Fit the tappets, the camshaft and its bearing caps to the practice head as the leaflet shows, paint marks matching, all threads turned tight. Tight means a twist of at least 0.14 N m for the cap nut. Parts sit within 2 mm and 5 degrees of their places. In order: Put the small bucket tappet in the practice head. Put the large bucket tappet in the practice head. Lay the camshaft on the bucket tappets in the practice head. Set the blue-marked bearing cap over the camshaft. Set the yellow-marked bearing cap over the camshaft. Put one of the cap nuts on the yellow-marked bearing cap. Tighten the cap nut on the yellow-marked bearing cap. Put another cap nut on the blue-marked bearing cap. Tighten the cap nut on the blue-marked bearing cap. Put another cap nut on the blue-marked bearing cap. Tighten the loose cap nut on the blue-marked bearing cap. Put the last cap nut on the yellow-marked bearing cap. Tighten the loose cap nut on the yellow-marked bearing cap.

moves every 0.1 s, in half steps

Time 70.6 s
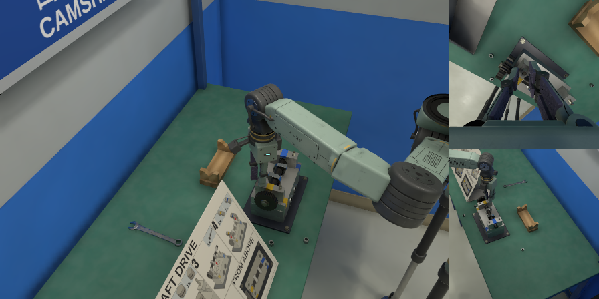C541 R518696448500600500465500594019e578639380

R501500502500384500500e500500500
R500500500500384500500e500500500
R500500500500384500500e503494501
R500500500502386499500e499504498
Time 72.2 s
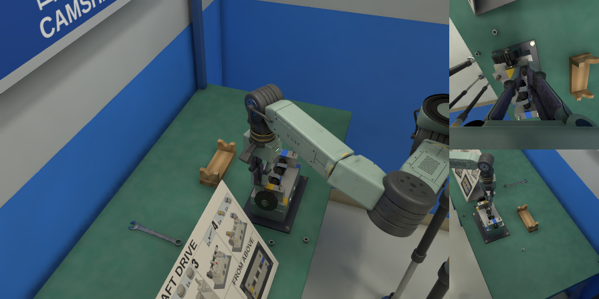C541 R519696448500600500421500561011e576644379

R499500498501618502500
R500500500501618502500
R498500501500618500500e497508499
R498500501500618500500e500500500
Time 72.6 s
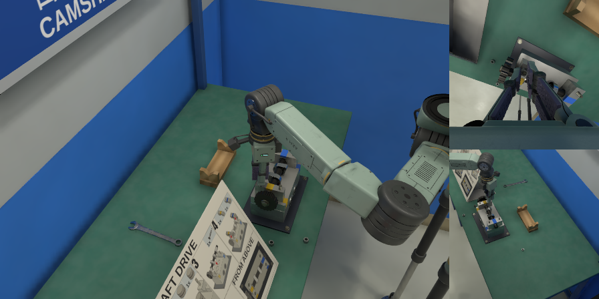C541 R518696448500600500506500600011e575650378

R498500501500618500500
R498500501500616500500e500498500
R498500501500618500500e502496499
R498500501501618502500e500502500
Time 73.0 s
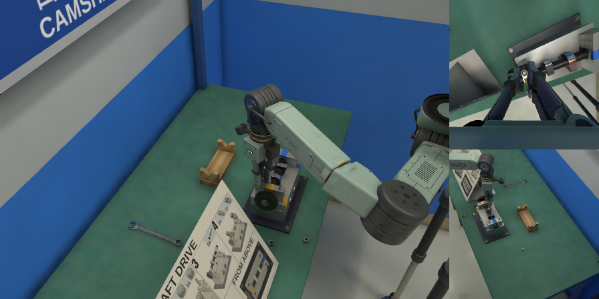C541 R518696448500600500580500560011e574650378

R498500501501616502500e503494501
R498500501500616500500
R498500501500618500500e497506499
R498500501501616502500e503492501
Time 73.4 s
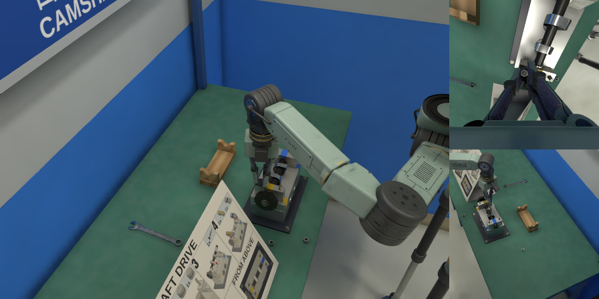C541 R518696448500600500598500480011e574650378

R500500500501616502500
R500500500500616500500e500500500
R500500500498618501500e499492503
R500500500499616503500
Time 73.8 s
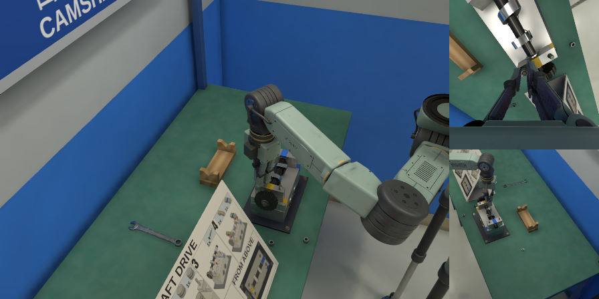C541 R518696448500600500549500413011e574649378

R500500500500618500500e500500500
R500500500500618500500e501492502
R500500500500616500500
R500500500500592500500
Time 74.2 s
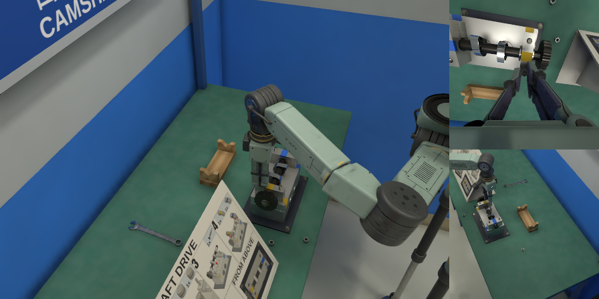C541 R518696448500600500468500405011e574650378

R500500500500568500510
R500500500500538500508
R500500500500514500500
hold
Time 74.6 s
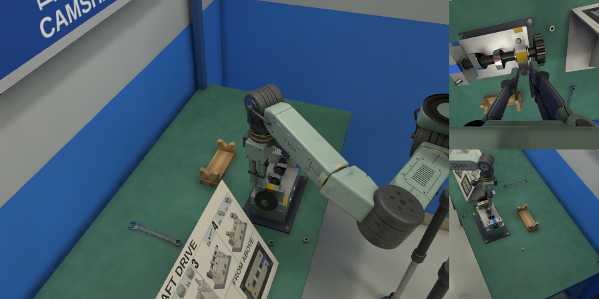C541 R518696448500600500447500415019e573653378

hold
hold
R500500500500452500500
R500498500500406500500
R500498500500386500500
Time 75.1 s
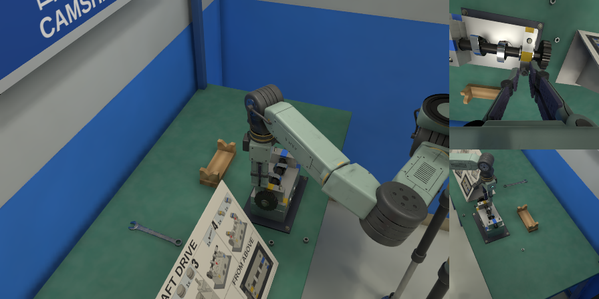C541 R518696448500600500487500401019e574651378

R500498500500384500500e513462501
R500500500500384500500
R500500500500384500500
R500500500500382500500
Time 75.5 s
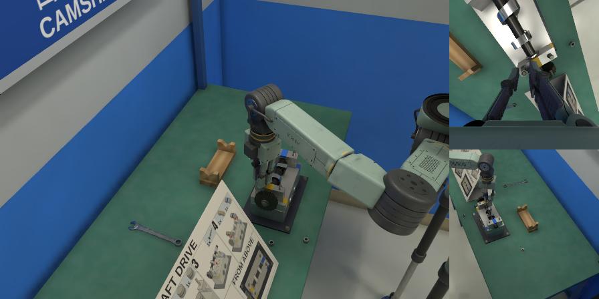C541 R518696448500600500558500418019e576643379

R500498500500384500500
R499500498500382500500e507488500
R499500498501384502500
R500500500501386502500e501506497
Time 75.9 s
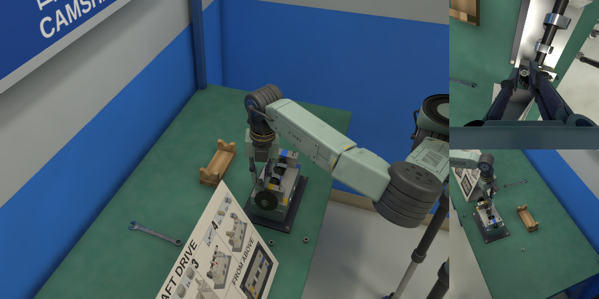C541 R518696448499600500600501500019e578639380

R500498500500382500500e499504498
R501500502502384499500e500500500
R500500500502384499500e502500499
R500500500500384500500e503494501
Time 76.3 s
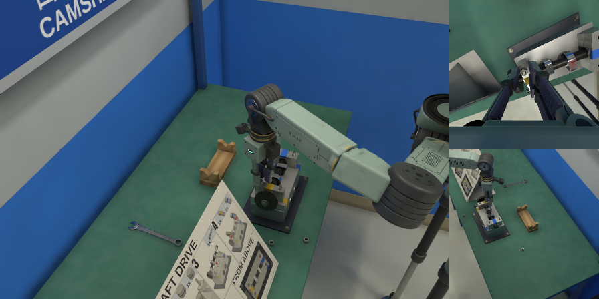C541 R518696448500600501565500576019e578639380

R500500500500384500500e499504498
R500500500500386500500
R500502500500384500500e499506498
R500500500500382500500e500500500
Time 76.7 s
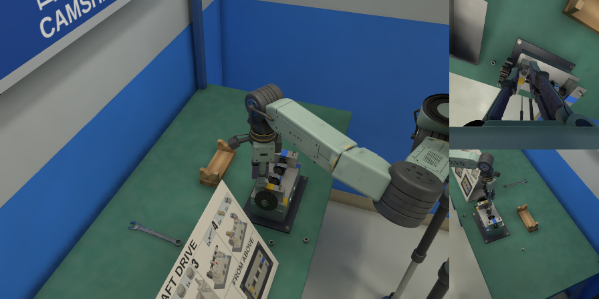C541 R518696448500600500487500599019e578638380

R500500500502384499500e499506498
R500498500500386500500e500498500
R500500500500382500500e501496502
R500500500500386500500e500500500
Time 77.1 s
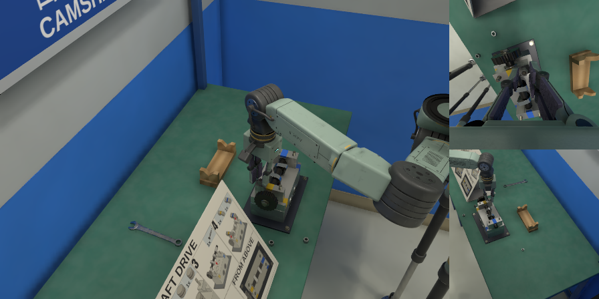C541 R518696448500600500417500556019e578638380

R500500500500386500500
R500502500502400499500
R502502499500422500481e503494501
R500502500500456500500
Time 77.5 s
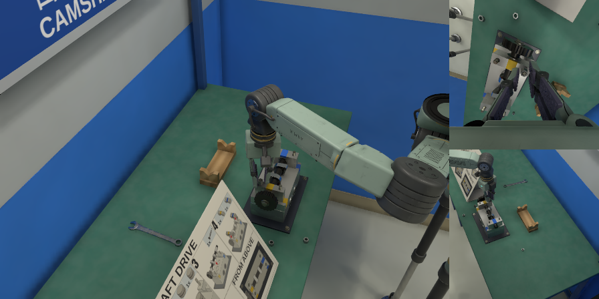C541 R519696448500600500400500494016e579636380

R499502503500484500500
R500500500500498500500
hold
hold
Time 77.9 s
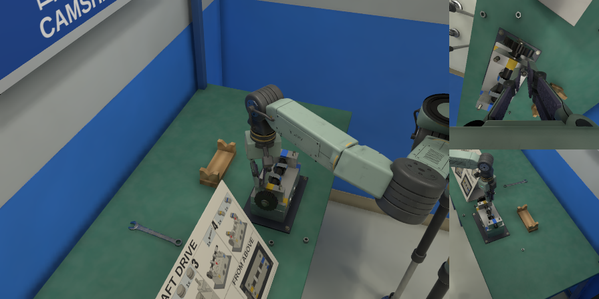C541 R518696448500600500400500491012e579637380

R500500500500550500500
R500500500500596500500
R500500500500614500500e487544492
R500500500500616500500
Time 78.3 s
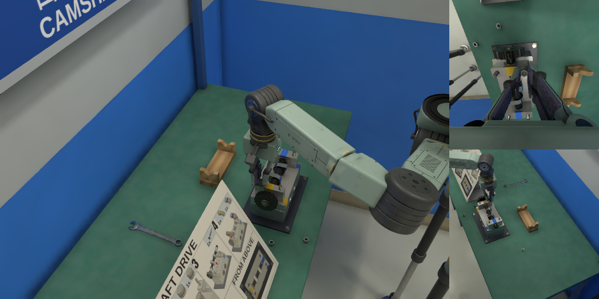C541 R518696448500600500416500554012e577642379

R500500500500616500500
R500500500500616500500
R500500500500618500500
R500500500500616500500e496514498
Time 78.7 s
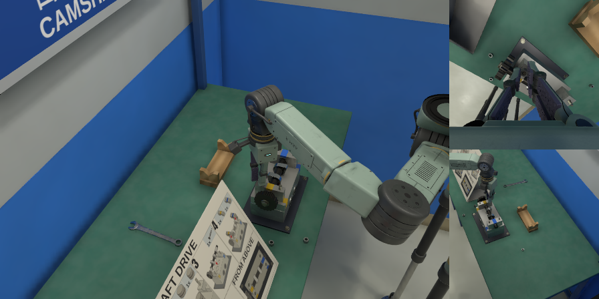C541 R518696448500600500485500599012e575649378

R500500500500618500500e500500500
R500500500500616500500
R500500500500616500500e500500500
R500500500500618500500e502496499
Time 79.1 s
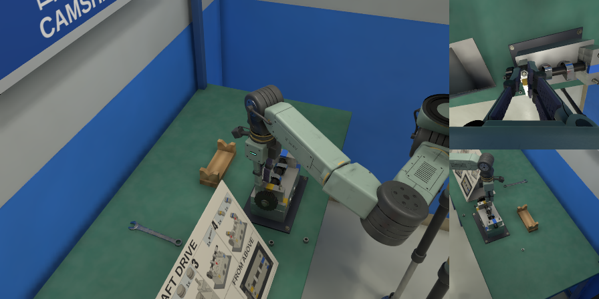C541 R518696448500600500565500576012e574650378

R500500500500616500500
R500500500500618500500e501494502
R500500500500616500500
R500500500500618500500e497510499
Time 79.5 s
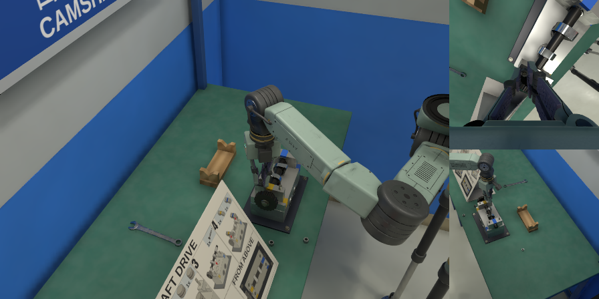C541 R518696448500600500600500500011e574650378

R500500500500618500500e501492502
R500500500500616500500
R500500500500616500500e497508499
R500500500500616500500e501492502
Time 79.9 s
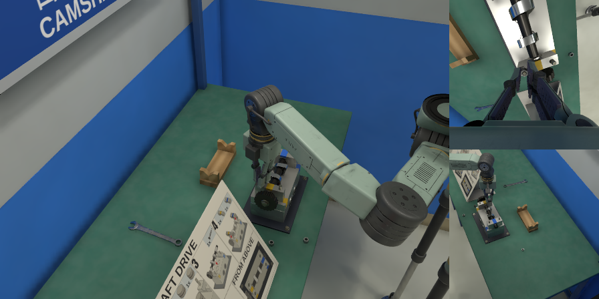C541 R518696448500600500566500425011e574651378

R500500500500616500500
R500500500501616502500e501508497
R500500500501618502500e504492499
R500500500498612501500
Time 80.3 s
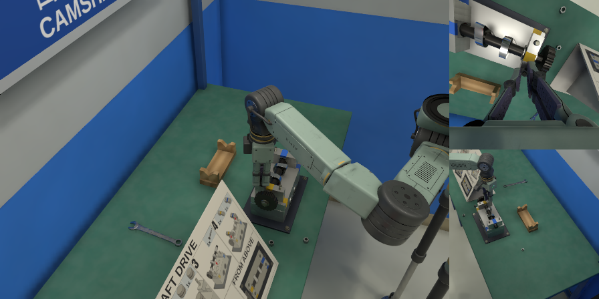C541 R518696448500600501488501401011e575650378

R500500500498596501500
R500500500500572500510
R500500500500538500508
hold
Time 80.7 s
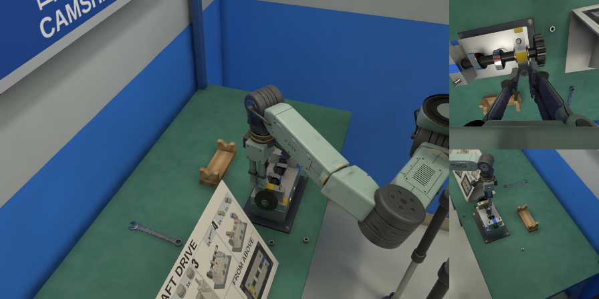C541 R518696448500600500447500415019e574652378

hold
R500500500500500500500
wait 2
R500498500500452500500
R500498500500404500500
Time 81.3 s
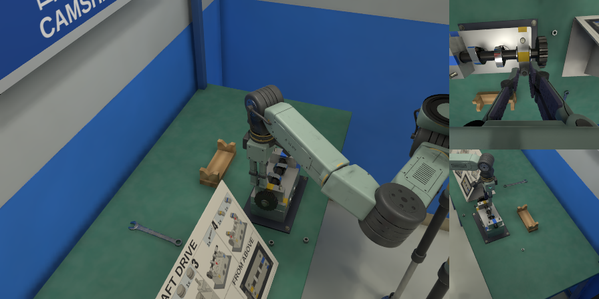C541 R518696448500600500468500405019e574652378

R499496498500384500500
R500498500500384500500
R500498500500384500500e514460503
R500500500500382500500
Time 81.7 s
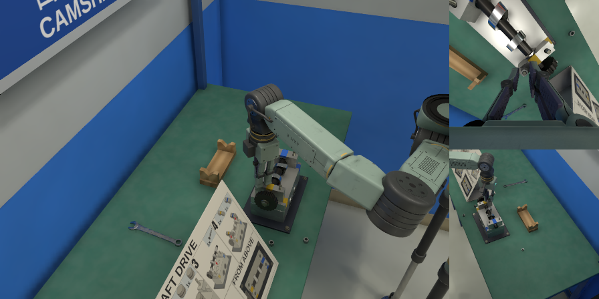C541 R518696448500600500550500413019e576644379

R499500498500384500500
R502500499501384502500
R500500500501382502500e506492498
R500498500502384499500
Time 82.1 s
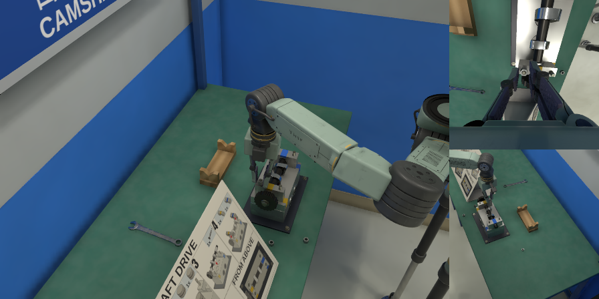C541 R518696448500600500598500482019e578638380

R500500500502384499500e496510498
R500500500500386500500
R500502500500384500500e499506498
R500500500500382500500e500500500
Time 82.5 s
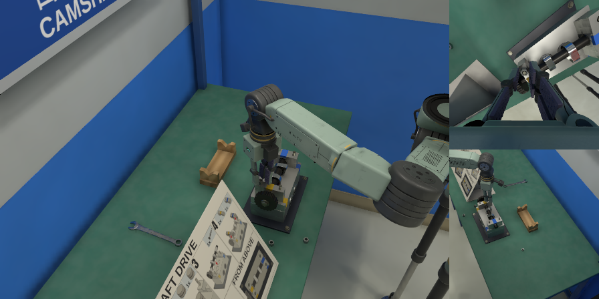C541 R518696448500600500579500561019e578638380

R500500500500382500500e500502500
R500498500500382500500e500500500
R500500500500382500500e499504498
R500500500500382500500e499504498
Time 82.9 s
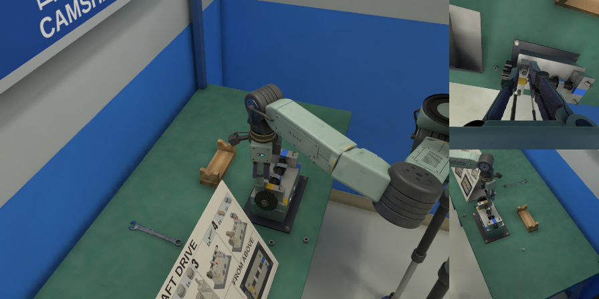C541 R518696448500600500506500600019e578639380

R500500500500382500500e503494501
R500500500500382500500e498502501
R500500500500384500500
R500502500502380499500e499506498
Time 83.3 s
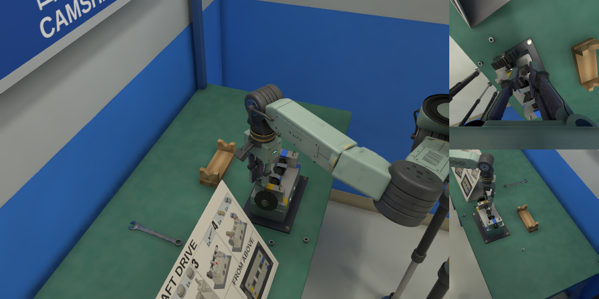C541 R518696448500600500428500570019e578638380

R502500499500384500500e501504497
R500502500500386500500e499506498
R500502500500402500500e497506499
R501502502500422500481
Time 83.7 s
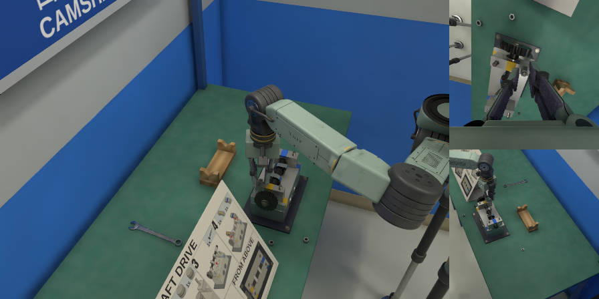C541 R518696448500600500400500500019e578639379

R500502500500454500500
hold
hold
R500500500
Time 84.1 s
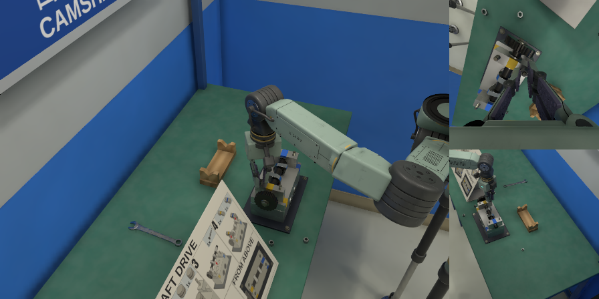C541 R518696448500600500401500487012e578638380

R500500500500502500500
hold
hold
R500500500500548500500
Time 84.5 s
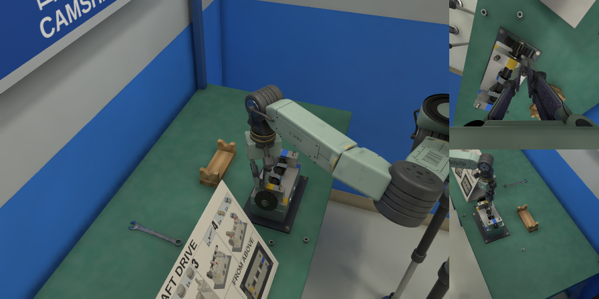C541 R518696448500600500400500490012e578638380

R500500500500596500500
R500500500500616500500e489544491
R500500500500618500500
R500500500500616500500
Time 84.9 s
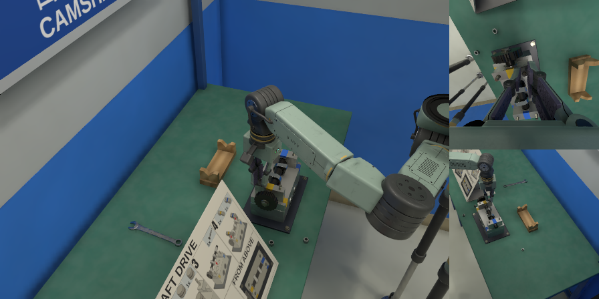C541 R518696448500600500427500568012e576646379

R500500500500620500500
R499500498500616500500
R499500498500618500500e500500500
R500500500500620500500
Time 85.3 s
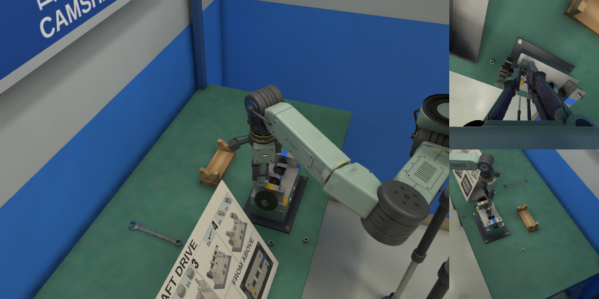C541 R518696448500600500504500600011e575650378

R500500500500616500500e499506498
R500500500500618500500e502498499
R500500500500620500500
R500500500500616500500e500500500
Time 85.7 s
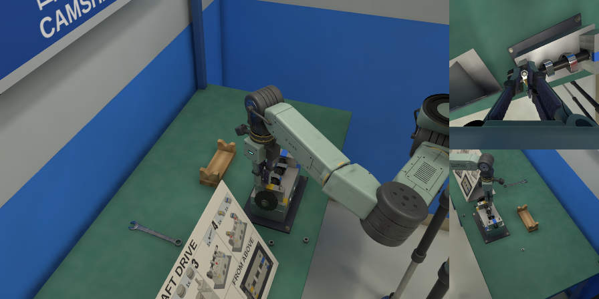C541 R518696448500600500579500562011e574651378

R500500500500616500500e503490501
R500500500500616500500
R500500500500616500500e500500500
R500500500500618500500e503492501
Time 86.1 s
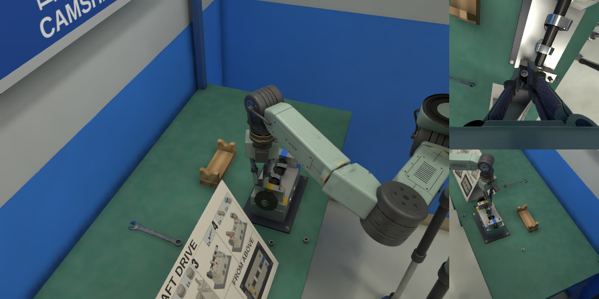C541 R518696448500600500598500481011e574650378

R500500500500618500500
R500500500500618500500e500500500
R500500500500616500500e502496499
R500500500500618500500
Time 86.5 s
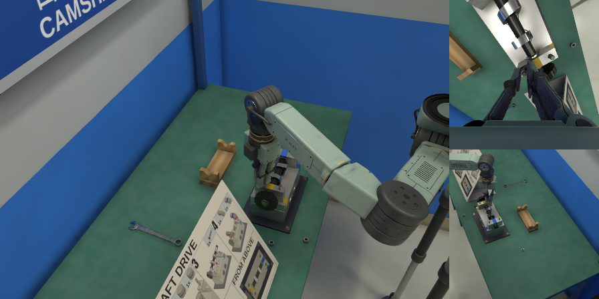C541 R518696448500600500550500413011e574650378

R500500500500618500500e502498499
R500500500500620500500e503490501
R500500500499614503500
R500500500499594503500
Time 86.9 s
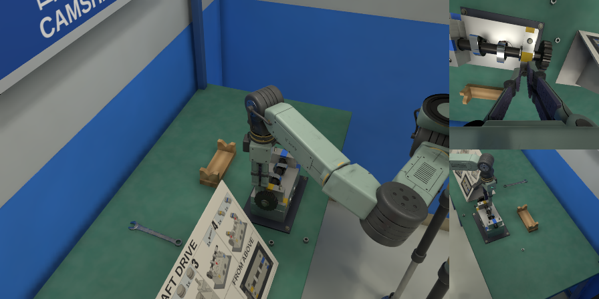C541 R518696448500600500477500403011e574651378

R500500500500570500510
R500500500500538500508
hold
hold
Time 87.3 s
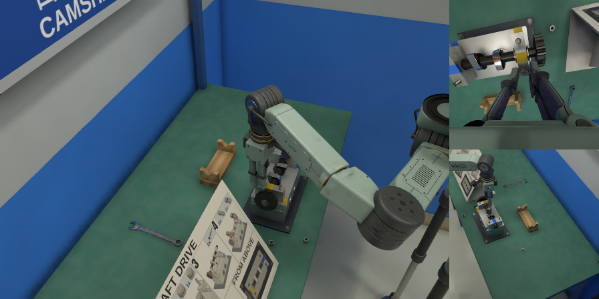C541 R518696448500600500447500415019e573653378

hold
hold
R500500500500452500500
R500498500500406500500
R499496498500384500500
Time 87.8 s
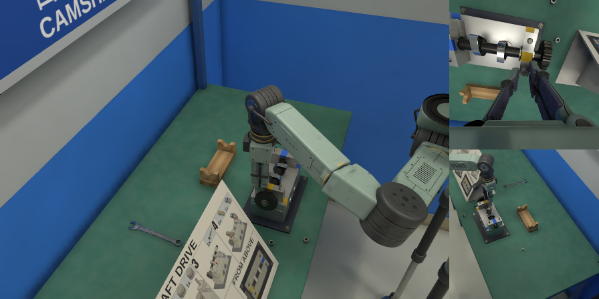C541 R518696448499600500487500401019e574651378

R501496497500386500500
R500498500502384499500
R500498500502384499500e514462503
R500498500500386500500
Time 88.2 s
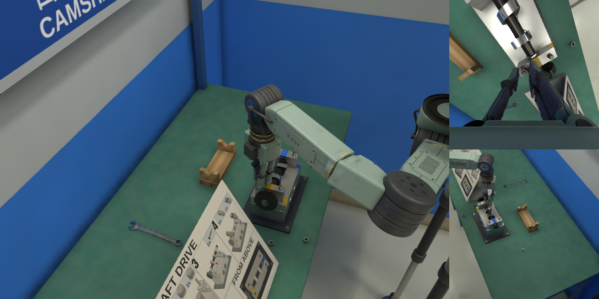C541 R518696448500600500566500425019e576644379

R500498500500386500500
R500500500500386500500e508476504
R500500500500384500500e503494501
R500500500500386500500
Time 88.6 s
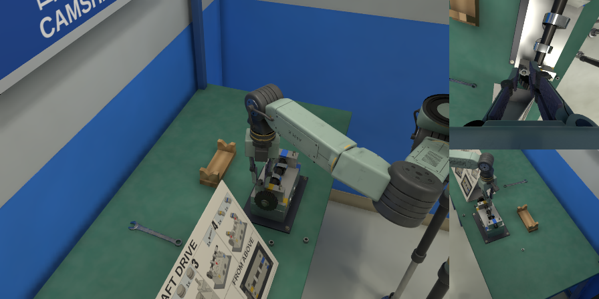C541 R518696448500600500599500488019e578638380

R500500500503382501500e501506497
R500500500501384502500
R500502500500384500500e498510497
R500500500500386500500e498502501
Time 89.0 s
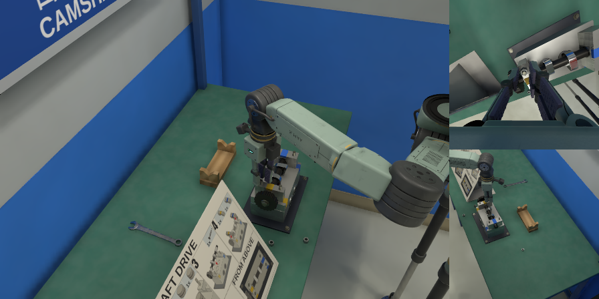C541 R518696448500600500567500574019e578638380

R500500500502384499500e496512498
R502498499500384500500e500500500
R500500500500384500500e499504498
R500500500500384500500e500500500
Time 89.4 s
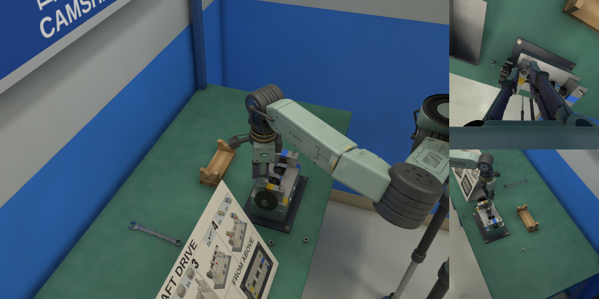C541 R518696448499600500489500599019e578639379

R500500500502386499500e501496502
R500500500500384500500e500500500
R500502500500386500500
R500504500500386500500e497506499
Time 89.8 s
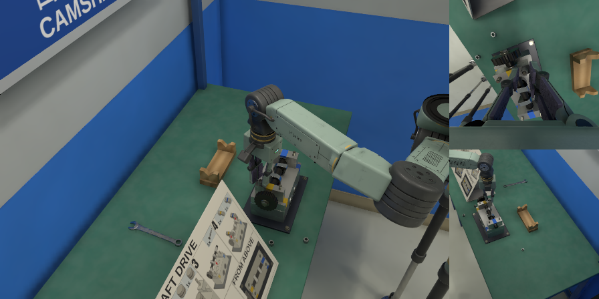C541 R518696448499600500418500557019e578638380

R500502500500386500500e499504498
R501504502502404499500
R500502500500422500481
R500502500500454500500
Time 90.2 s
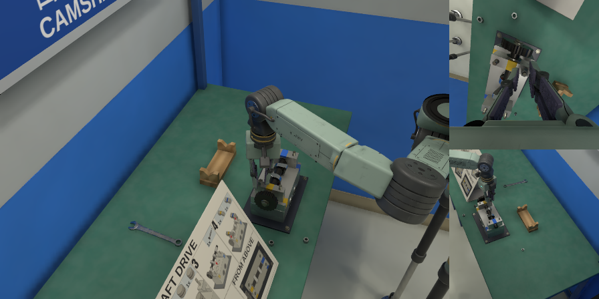C541 R518697448500600500400500496018e579636380

R500500500
hold
hold
R500500500500502500500
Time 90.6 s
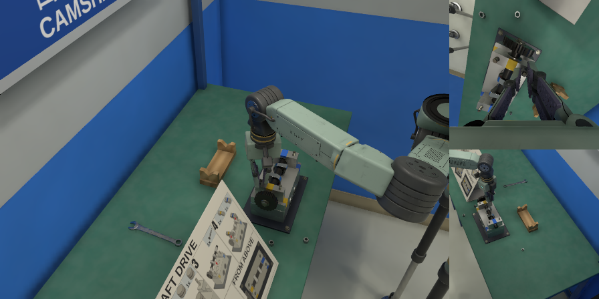C541 R519697448500600500400500493012e579636380

hold
hold
R500500500500548500500
R501500497500596500500
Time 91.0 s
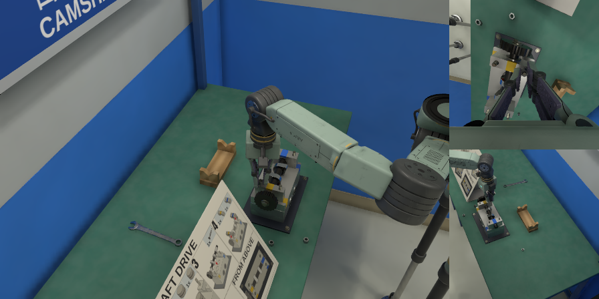C541 R519697448500600500401500517011e579637380

R499500498500616500500
R499500498500620500500
R500500500500620500500e487542494
R500500500500618500500
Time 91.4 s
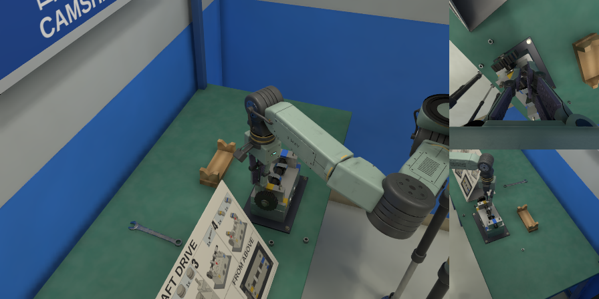C541 R518697448500600500449500586011e576645379

R499500498500618500500
R499500498501622502500
R500500500501618502500e501506497
R500500500500620500500
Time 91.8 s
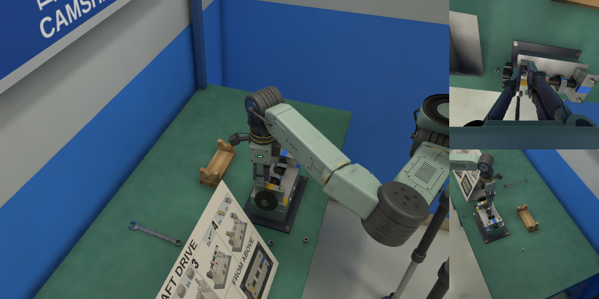C541 R518697448500600501533500594011e575650378

R500500500498618501500e497508499
R500500500500618500500e503492501
R500500500500620500500
R500500500500618500500e498502501
